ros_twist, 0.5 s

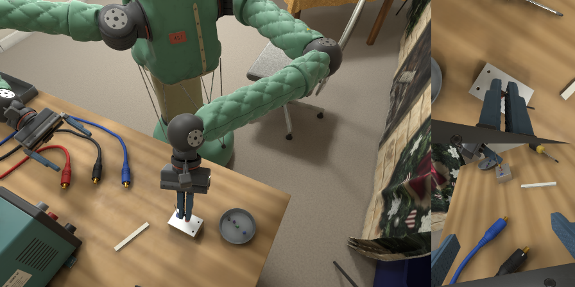R 534 -514 131, 73 54 -42, 57 -82 -8, 110. L 817 -314 66, 45 -33 -83, -59 -81 0, 7. Camera 1109 -354 704, -56 26 -79, 46 89 -4

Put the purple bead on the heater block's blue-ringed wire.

right_twist: {linear: {x: 0.000, y: 0.000, z: 0.000}, angular: {x: 0.00, y: 0.00, z: 0.00}}
right_gripper: {position: 0.110}
left_twist: {linear: {x: 0.001, y: 0.001, z: 0.000}, angular: {x: 0.00, y: 0.00, z: 0.00}}
left_gripper: {position: 0.014}
